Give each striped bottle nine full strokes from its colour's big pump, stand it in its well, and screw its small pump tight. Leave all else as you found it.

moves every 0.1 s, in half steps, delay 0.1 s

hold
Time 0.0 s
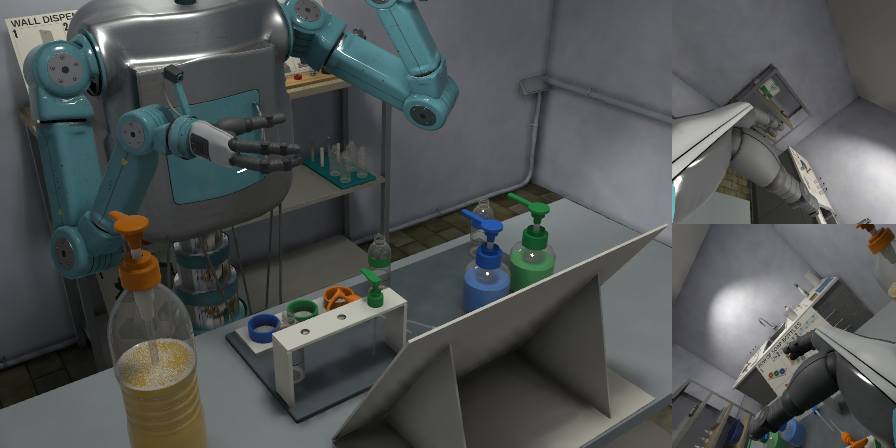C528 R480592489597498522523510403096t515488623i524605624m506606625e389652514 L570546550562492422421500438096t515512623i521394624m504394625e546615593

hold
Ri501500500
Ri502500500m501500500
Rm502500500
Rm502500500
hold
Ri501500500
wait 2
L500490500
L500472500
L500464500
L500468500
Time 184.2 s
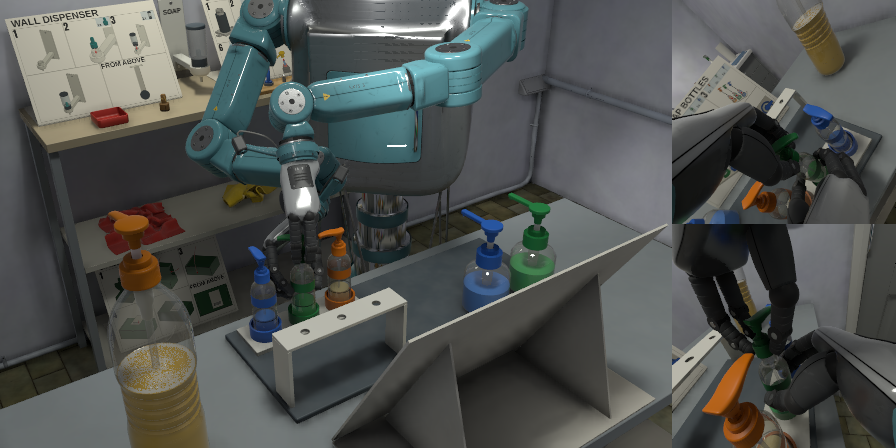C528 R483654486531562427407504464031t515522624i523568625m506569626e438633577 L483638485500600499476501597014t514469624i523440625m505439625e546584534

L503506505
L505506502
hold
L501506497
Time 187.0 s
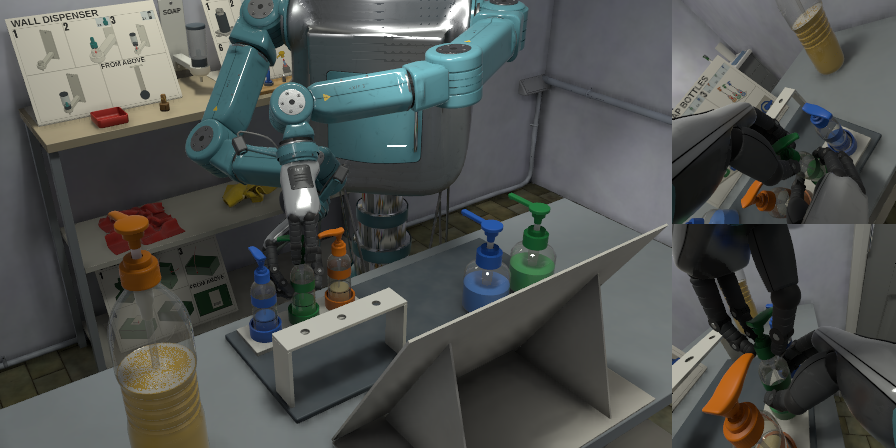C528 R483654486531562428407504464031t515522624i523568625m506569626e438633577 L483639485500600499476501597014t515469624i524440625m505439625e547585534

L500506500
L500506500498500501500
L499506498497500499500
L500508500
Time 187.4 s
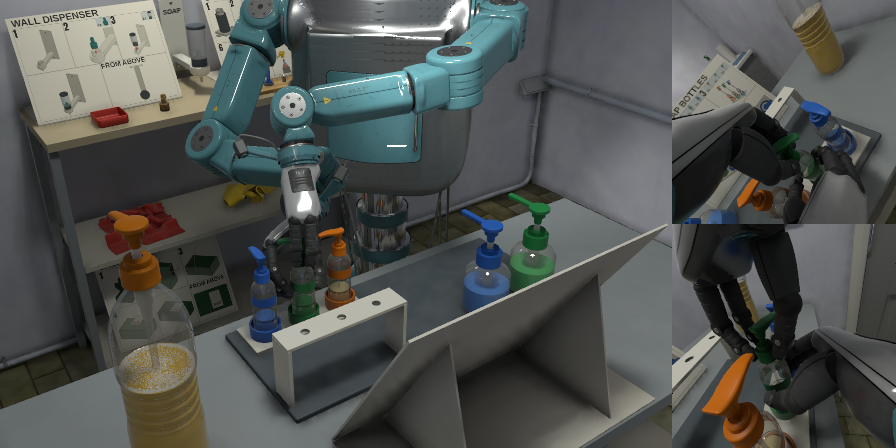C528 R483654486531562428407504464031t515522624i523568625m506569626e438633577 L483640485500600498476502597014t515469624i524440625m505439625e547585534

L500508500498500501500
L500508500498500501500
L500510500
L500508500499500498500
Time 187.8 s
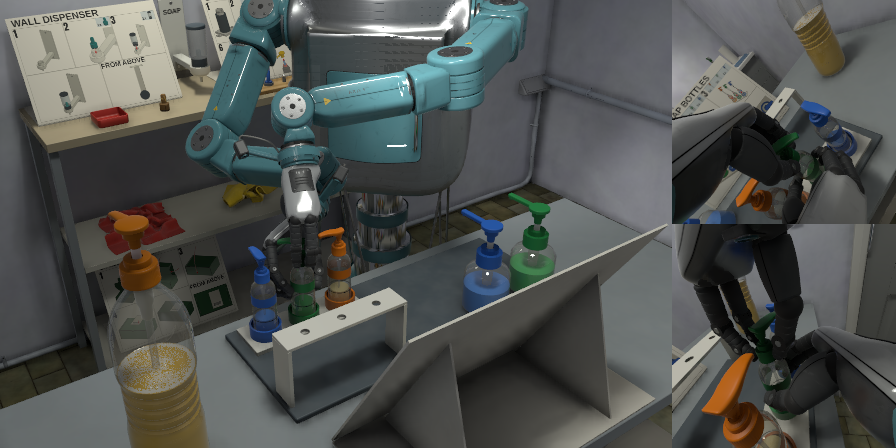C528 R483654486530562427407504464031t515522624i523568625m506569626e438633577 L483640485500600496476504597014t515469624i524440625m505440625e547585534

hold
hold
L500506500498500501500
L499500498500500500500
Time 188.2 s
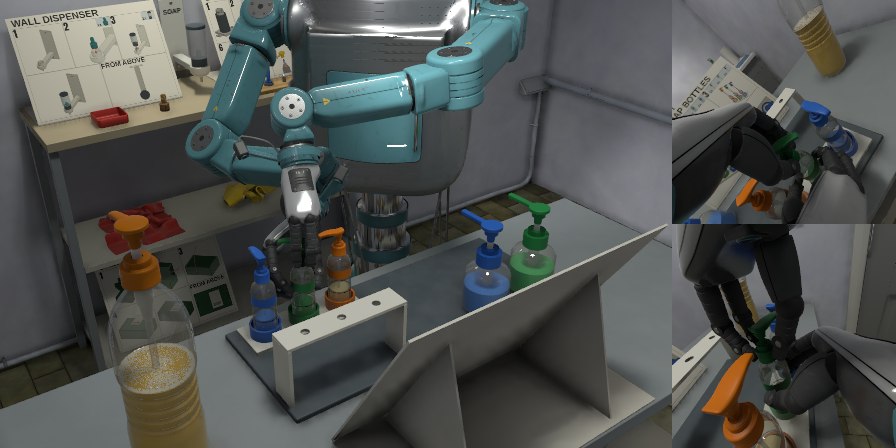C528 R483654486530562427407504464031t515522624i523568625m506569626e438633577 L483640485500600495476504597014t515469624i524440625m505440625e548585534

hold
hold
L500502500
hold
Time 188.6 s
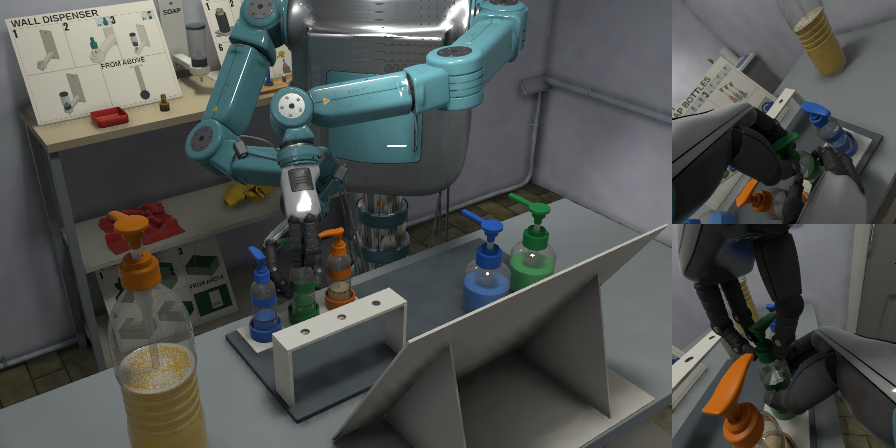C528 R483654486531562428407504464031t515522624i523568625m506569626e438633577 L483640485500600496476504597014t515469624i524440625m505440625e547585534

Rt501529491i499487497m499484494 L500502500502500499500t503473490i497516494m500514494
L499500498506500499500t503472489m500514493
Rt502530490 L499500498507516501500
Ri498487496 L499500498504556500500
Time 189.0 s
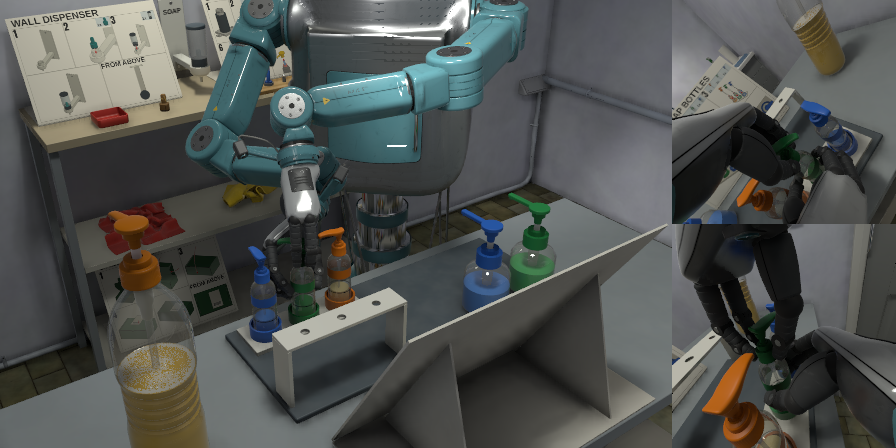C528 R483654486531562427407504464031t515522624i524568625m506569626e438633577 L483640485501600498478502597014t515469624i523440625m505440625e548585533

L502500499503592501500
L502500499503604501500e593500472
L500500500500604500500
L498500501500598500500e553502490
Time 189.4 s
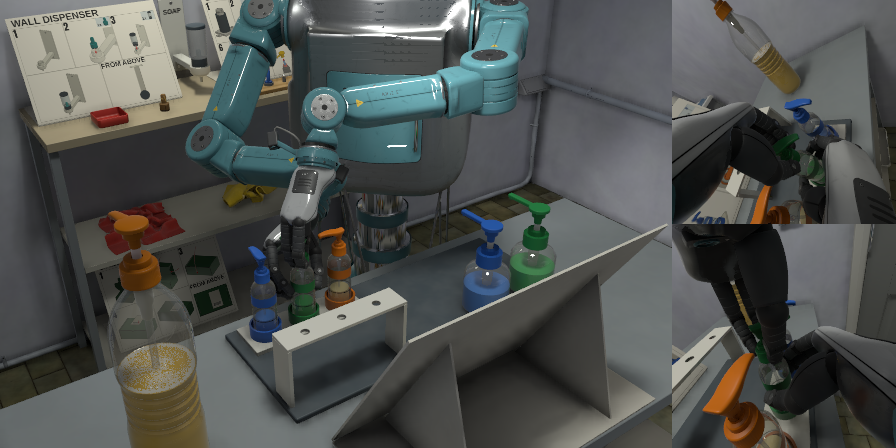C528 R483654486531562427407504464031t515523624i524568625m506569626e438633577 L483640485501600500541500591014t515469624i523440625m506440625e565586528

Rt501524493i499489497m500487495 L500500500501588502500
Rt500509498i500496499m500495498 L501500497501554502500
Rt500499500i500501500m500501500 L501498497
Rt500499500i500501500 L500496500500500500500
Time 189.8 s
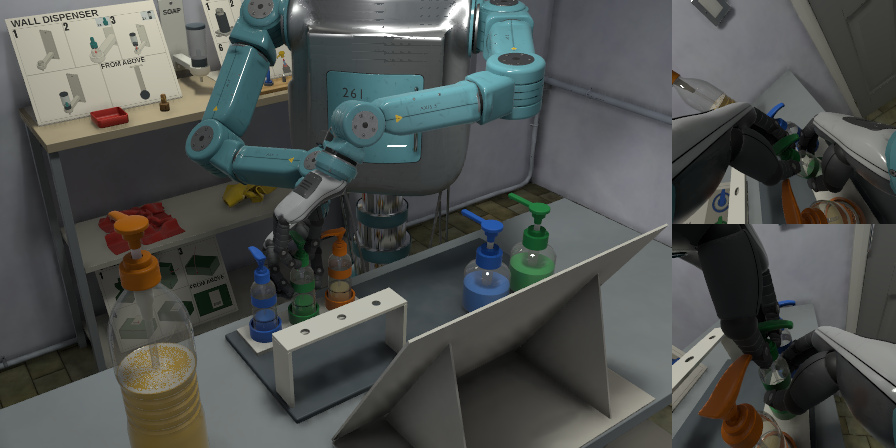C528 R483654486530562427407504464032t516522624i524569625m506569626e438633577 L483640485500600500580500559014t515469624i523440625m506440625e570587527

Rt500499500i500502500m500502500 L500496500500490500500
Rt499499500i500502500m500502500 L500498500500462500500
Rt499496500i500505500m500506500 L500498500500430500500e477498502
Ri500505500 L498498501500412500500
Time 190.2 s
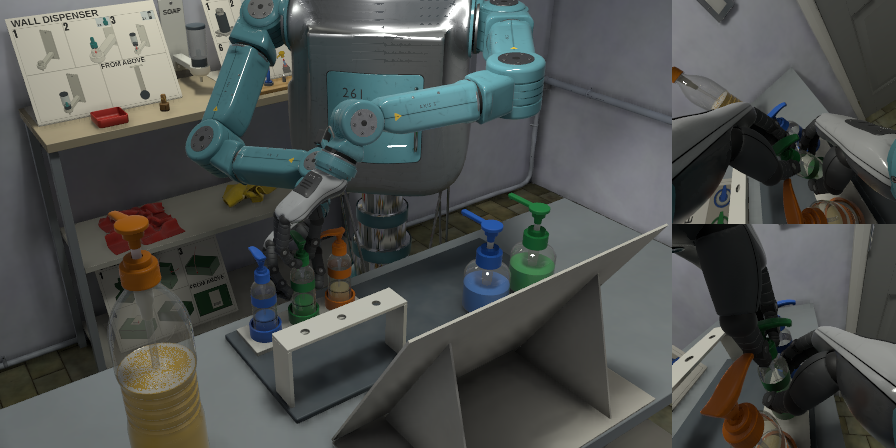C528 R483654486531562428407504464037t516519624i524571625m506572626e438633577 L483639485500600500567500574014t515469624i523440625m506440625e568586527

Rt500498500 L498500501500408500500
L500500500500408500500
Rt500501500 L500500500499408498500e416496528
Rm501500499 L498500501499408498500
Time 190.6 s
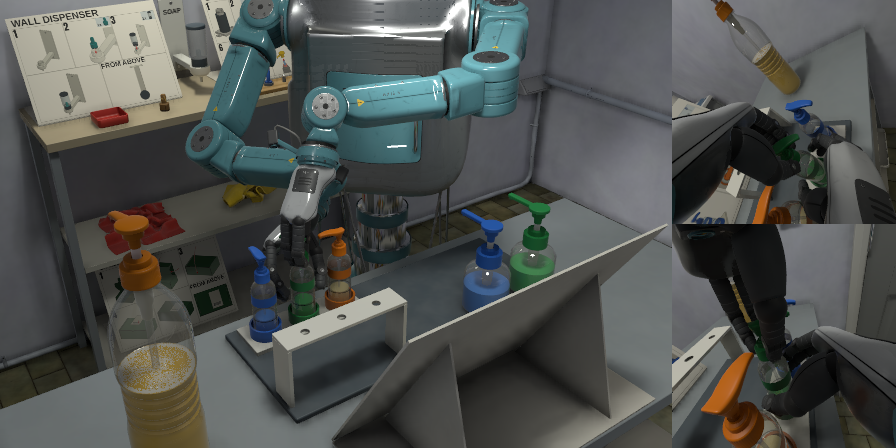C528 R483654486530562428407504464044t515517624i524576625m506576626e438633577 L483639485499600501506499600014t515469624i523440625m506440625e554586531

Rt500504500i500498500m501497499 L498500501499412498500
Rt500506500i500496500m500494500 L501504502499444498500
Ri500496500m500495500
Rt500501500i500496500m500495500 L501502502500500500500
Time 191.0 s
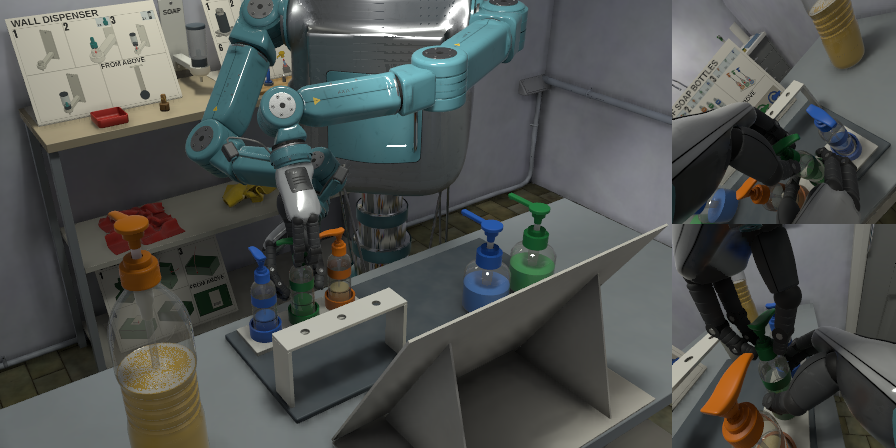C528 R483654486531562428407504464037t515520625i524573625m506573625e438633577 L483639485500600500458500591014t515469624i523440625m506440625e540587538

Rt500499500i500496500m500499500 L501504502500508500500
Ri500496500 L498504501502538499500
Ri500496500 L500502500502572499500
Rt501506499i500499500m500497499 L502500499500588500500
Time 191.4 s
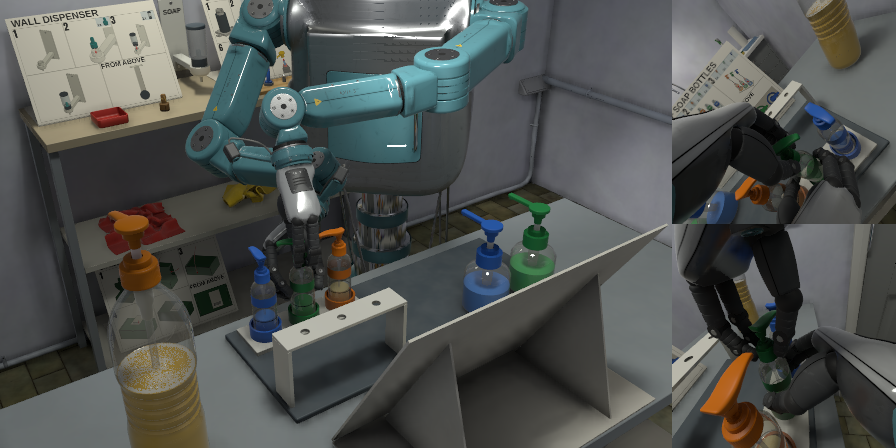C528 R483654486531562428407504464036t515519625i524569625m506571626e438633577 L483640485500600500476500597014t515469624i523440625m506440625e549587533

Rt501518496i499494498m500492497 L502500499501590502500
Rt502528492i498489496m500487495 L499500503503592501500e578500478
Rt503530491i498486496m499486495 L501502502500592500500
Ri498486496m499486495 L502502499500592500500
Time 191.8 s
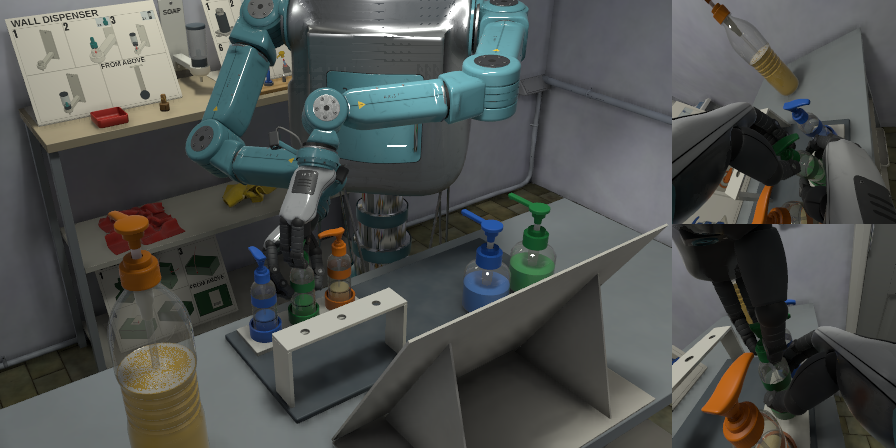C528 R483654486531562428407504464032t515522624i524568625m507570625e438632577 L483640485501600500542500591014t515469624i523440625m506440625e566588528

Rt502524493i499489497m499489496 L502502499503588501500
Rt501509498i500496499m500496499 L499500498501556502500
Rt500499500i500501500m501501500 L499498498
Rt500499500i500502500m501502500 L502498499500500500500
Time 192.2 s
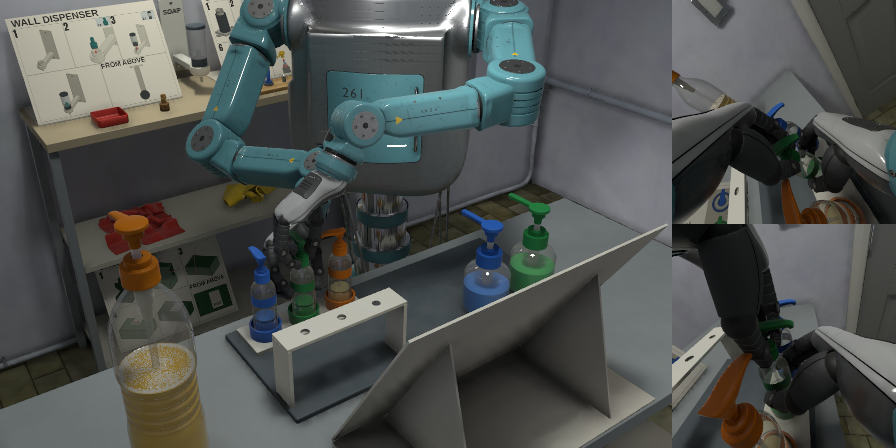C528 R483654486530562428407504464033t515522624i524569625m506570625e438632577 L483640485500600499581500559014t515469624i523440625m506440625e570590527

Rt500499500i500502500m501502500 L502498499502490499500i497517493m500513494
Rt500498500i500502500m500503500 L500498500502462499500
Rt500498500i500503500m500503500 L498500501500428500500e479482502
Rt500498500 L498500501500412500500
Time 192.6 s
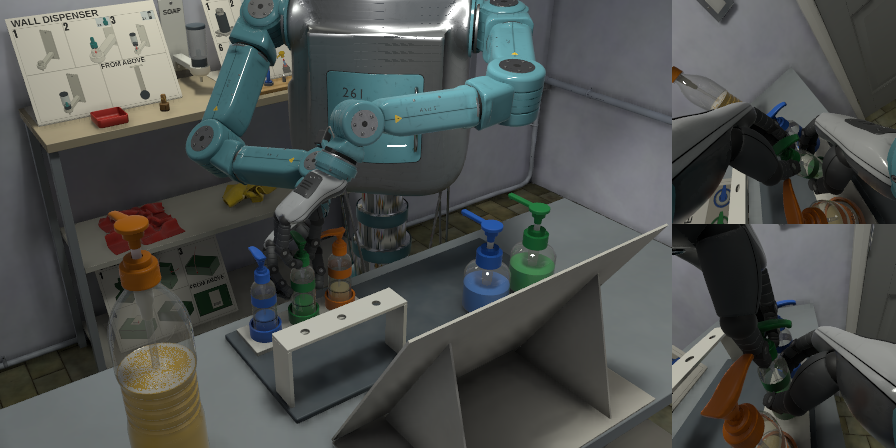C528 R483654486531562428407504464038t515519624i524571625m507573625e438633577 L483640485500600501567499574014t515469624i523440625m506440625e568588528

Rt500499500i500502500 L499498498500408500500
Ri500502500m500501500 L500498500500408500500
L498498501497408499500e416494528
Ri500502500 L498498501499408498500
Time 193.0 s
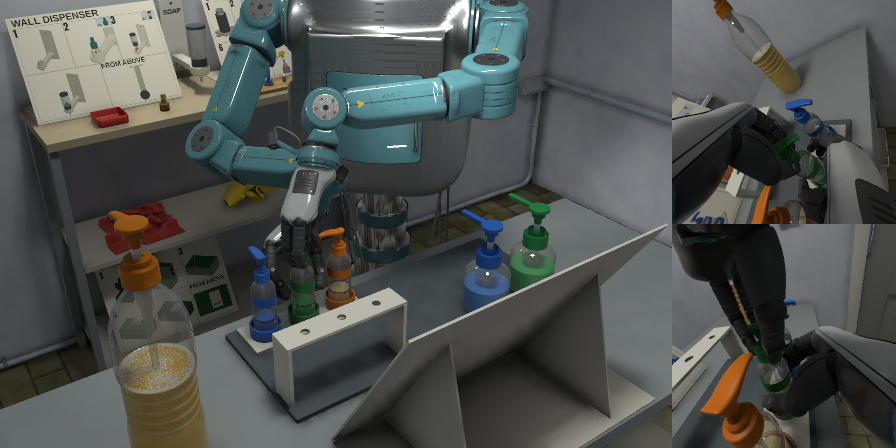C528 R483654486530562428407504464042t515518624i524574625m507575625e438633577 L483640485499600501506499600014t515469624i522440625m506440625e554587531

Rt500503500i500499500m500498500 L498498501499412498500
Rt500506500i500496500m500496500 L499502503500444500500
hold
Rt500505500i500496500m500496500 L503504501500500500500
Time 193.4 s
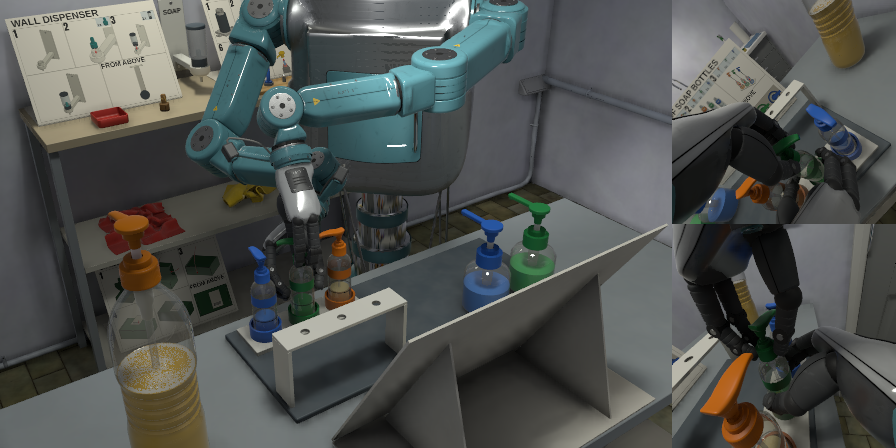C528 R483654486531562428407504464037t515521624i524572625m507572625e438632577 L483639485499600500457500590014t515469624i522440625m506440625e540587538

Rt500499500i500496501m500499501 L500504500499508498500
Rm500501500 L498502501501538497500
Rt501505499i499500500m499498499 L500502500502572499500
Rt502518496i499495498m499493497 L504502500501588502500
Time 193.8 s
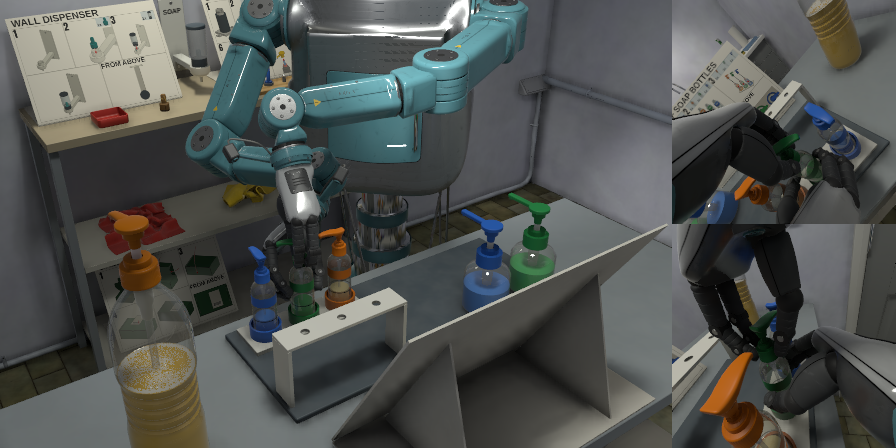C528 R483654486531562427407504464036t515520625i524569626m507572625e438632577 L483640485501600500476501597014t515469624i522440625m506440625e549588533

Rt502525494i499492497m499490497 L503502501501592502500
Rt502522494 L498502501502592499500
Ri499491498m500490497 L500502500502592499500e566502485
Rt502522494m500489497 L502502499501592502500
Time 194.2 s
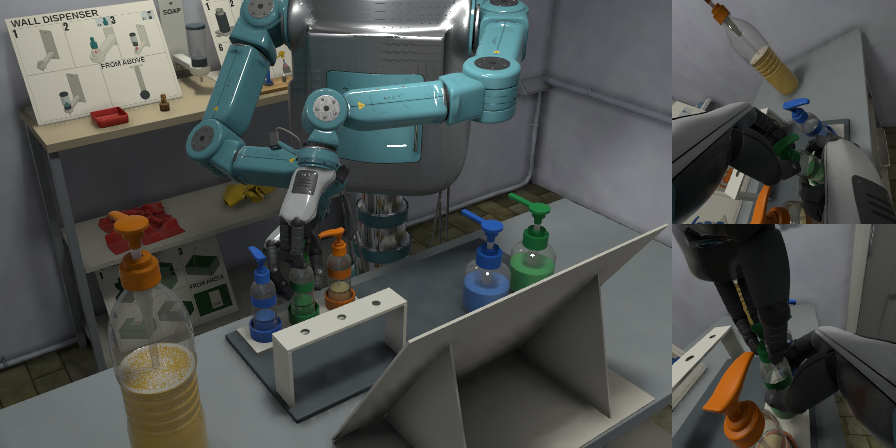C528 R483654486531562428407504464031t515524624i524569625m506571625e438633577 L483640485501600500542500591014t515469624i522440625m506440625e565589528

Rt501518496i499492499m500491498 L502500499501588502500
Rt500507498i500497499m500497499 L501500497501556502500
Rt500499500i500501500m500501500
Rt500499500i500502500 L502498499500500500500
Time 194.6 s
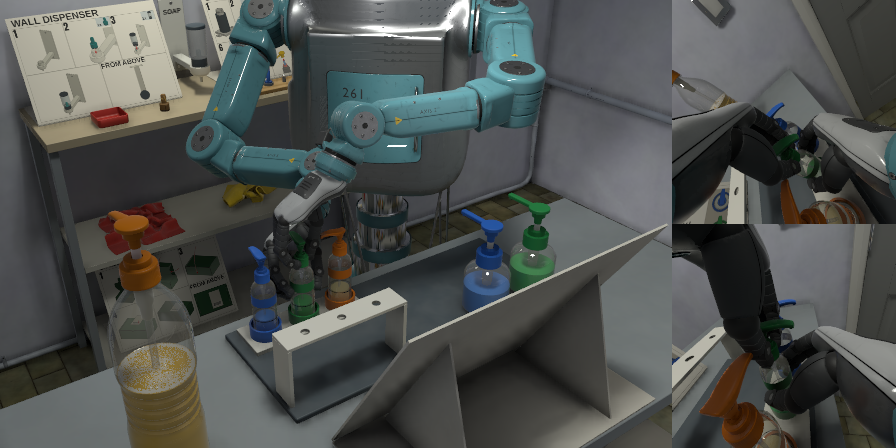C528 R483654486530562428407504464033t515523624i524569625m506571625e438633577 L483640485500600500580500560014t515469624i522440625m506440625e570590527

Rt500499500i500502500m500502500 L502496499500492500500
Rt500499500i500503500m500503500 L500498500502462499500t502472488i498516493
Rt500498500i500503500m500504500 L500500500502428499500
Rt500498500m500501500 L498498501500412500500e461484506
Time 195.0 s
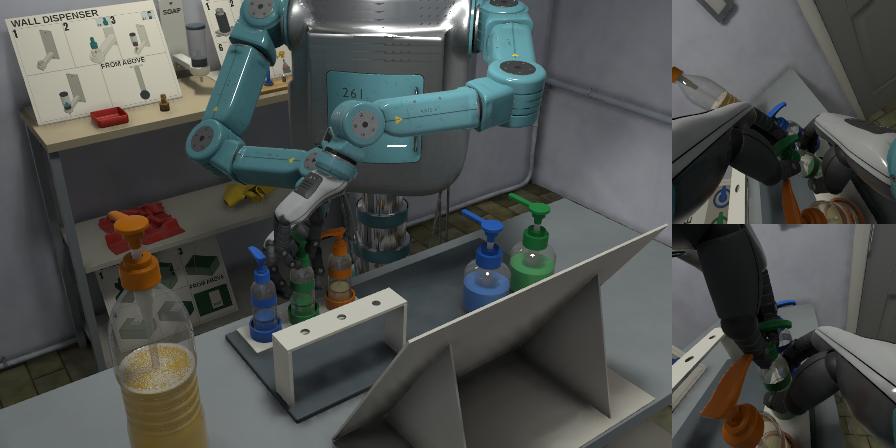C528 R483654486530562428407504464038t515520624i524572625m506574625e438633577 L483640485500600501567499574014t514469624i522440625m506440625e568589528

L498498501500410500500
L498498501500408500500
L500500500499408498500
Ri500501500m500501500 L498500501499408498500
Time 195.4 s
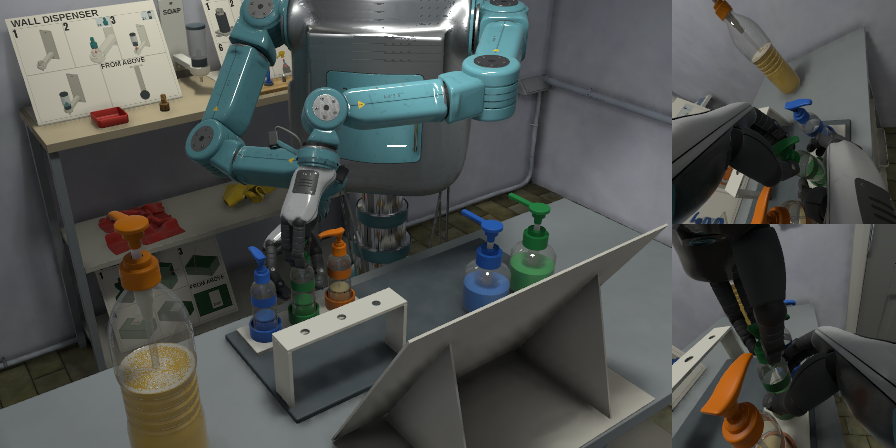C528 R483654486530562428407504464040t515519624i524574625m506574625e438633577 L483640485499600501506499600014t513469624i523441625m506440625e554588531

Rt500503500i500498500m500499500 L498500501499412498500
Rt500506500i500495500m500496500 L499500503499444498500
hold
Rt501500500i500495500m500496500 L501502502500500500500
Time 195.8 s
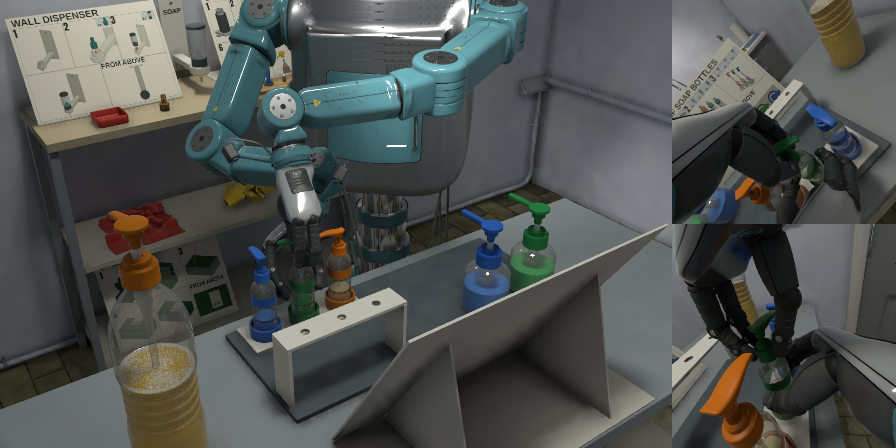C528 R483654486531562428407504464036t515521625i524571625m506572625e438633577 L483640485500600500457500590014t513469624i523441625m506440625e540588538

Rt501501500i499500500m500501500 L500504500500508500500
Rt501512498i499495499m500496499 L498504501500538500500
Rt502524494i499491497m500491497 L498502501500572500500t505471489i498515494
Rt503531490i499486496m499486495 L503500501500588500500e595498458
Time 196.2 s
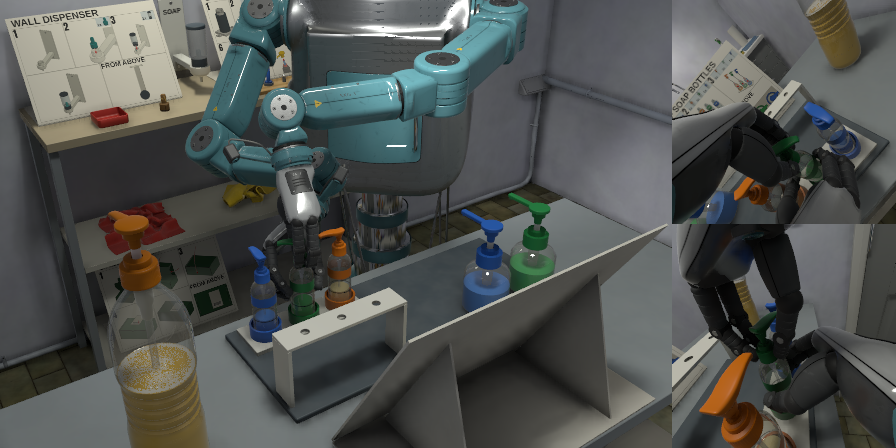C528 R483654486531562428407505464033t515522625i523570625m506571625e438633577 L483640485500600500476501597014t513469624i523441625m506440625e549589533

L503500501502592499500
Rt503529490i498485496m499486495 L500502500503592501500
Rm500486496 L502502499503592501500
L502502499501592502500e553504490
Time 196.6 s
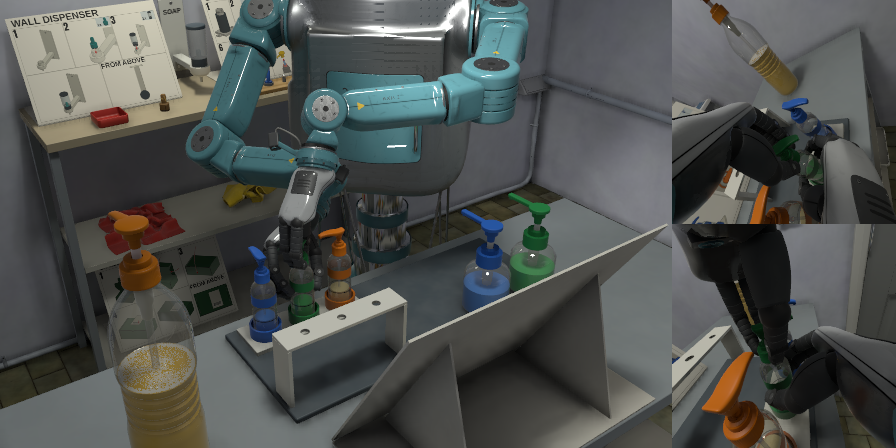C528 R483654486531562428407504464030t515524624i524569625m506570624e438633577 L483640485500600500542500591014t515469624i523441625m506440625e565590528

L502500499501588502500
L501500497500558500500
hold
L502500499501504502500
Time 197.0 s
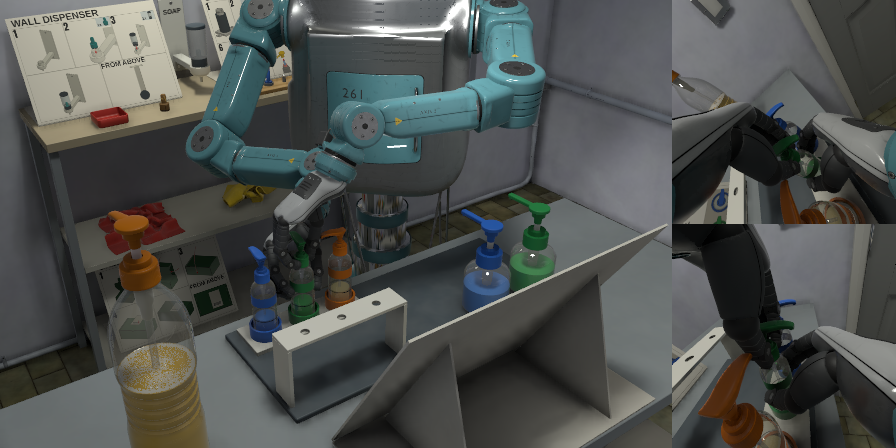C528 R483654486530562428407504464030t515524624i524568625m507570625e438633577 L483640485500600500581500559014t515469624i523440625m506440625e570590527

L502500499
L502500499500500500500
Rt501524493i499489497m499489497
Rt500509498i499496499m500496499 L500500500500498500500
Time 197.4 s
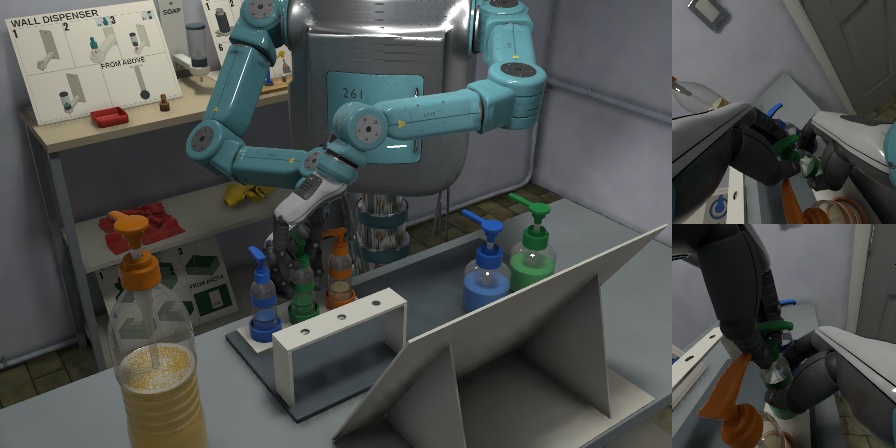C528 R483654486530562428407504464030t515524624i524568625m507570625e438633577 L483640485500600500581500558014t515469624i523440625m506440625e570591527

Rt500499500i500501500m500501500 L500498500500496500500
Rt500499500i500501500 L502498499500496500500
Rt500499500i500502500m500502500 L500498500500492500500
Rt500499500i500502500m500502500 L500498500500464500500
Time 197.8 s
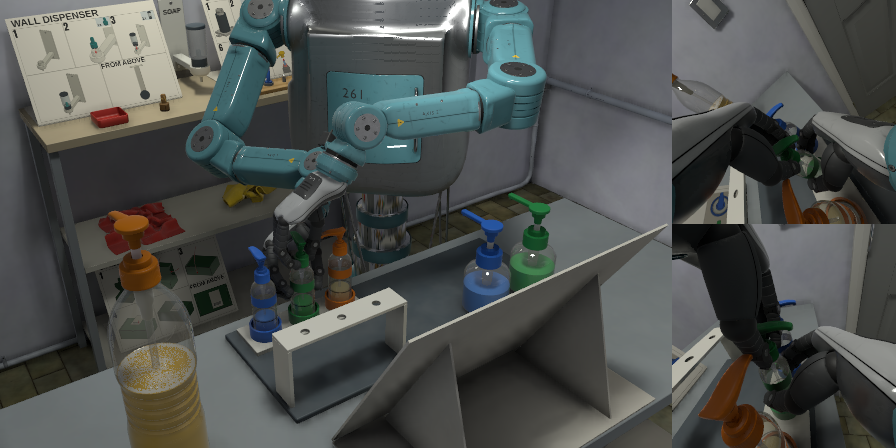C528 R483654486530562428407504464035t515521625i524570625m507571625e438633577 L483640485500600500579500561014t515469624i523440625m506440625e570590527

Rt500495500i500505500m500505500 L498498501500430500500
Ri500505500 L498500501500412500500
Ri500503500m500502500 L498500501500408500500e439488512
Rt500500499i500501500 L498500501499408498500
